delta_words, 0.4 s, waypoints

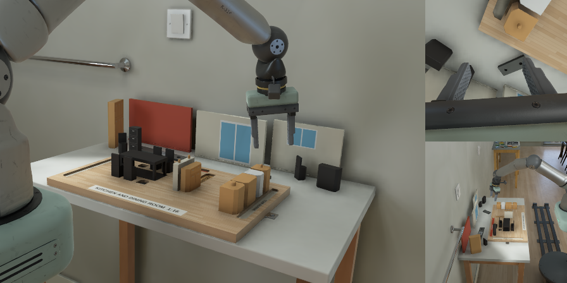R 153 236 936, 13 98 14, -99 14 -2, 70. Base. Camera 360, 1 25 97, 100 -5 0

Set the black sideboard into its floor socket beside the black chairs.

R right 106 down 18 away 24 tipaway 11 cw 34 tipleft 2
